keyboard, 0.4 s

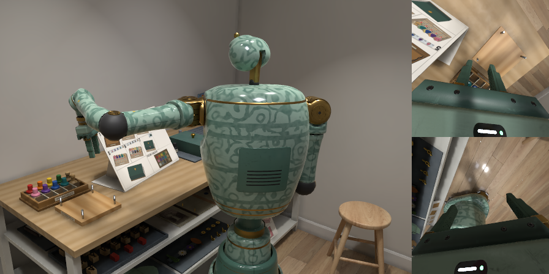R 369 883 1676, 0 100 0, 99 0 10, 110. L -423 537 1354, 16 99 -3, -16 0 -99, 36. Base. Camera 1573, 1 32 95, 100 -2 0

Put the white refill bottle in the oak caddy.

L> d74 r6 w61 i1 e10 j3
